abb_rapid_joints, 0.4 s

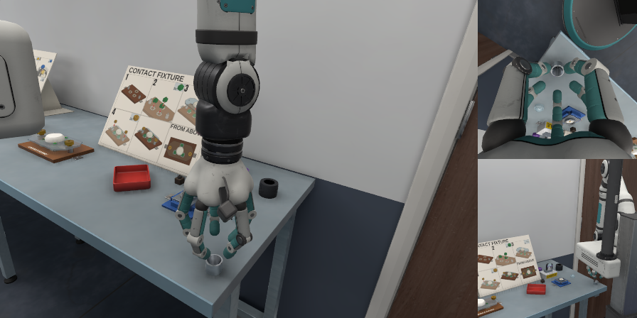R joints 13 41 135 -1 4 -102, 379 -72 66, 0 0 -100, 0 100 0, 46, tips 0 -31 147, 29 -9 147, 18 25 147, -18 25 147, -29 -9 147. Torso joints 810. Base. Camera 119 -357 370, 67 64 -38, 71 -69 8
MoveAbsJ [12.8,40.7,135.4,-0.9,4.0,-101.9], vmax, fine, tool0;
g_MoveTo 45.9;
Set_thumb [0.0,-31.0,146.7];
Set_index [29.1,-9.3,146.6];
Set_middle [18.3,24.9,146.7];
Set_ring [-18.3,24.9,146.7];
Set_little [-29.3,-9.4,146.6];
Set_torso [809.7];
Set_base [0.0,0.0,0.0];

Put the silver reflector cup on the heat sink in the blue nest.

MoveAbsJ [12.2,46.4,132.7,-2.0,1.0,-100.2], vmax, fine, tool0;
g_MoveTo 46.8;
Set_thumb [0.0,-31.3,146.8];
Set_index [30.0,-9.3,147.0];
Set_middle [18.6,25.9,147.1];
Set_ring [-18.6,25.9,147.1];
Set_little [-30.1,-10.2,147.0];
Set_base [0.1,0.0,0.0];
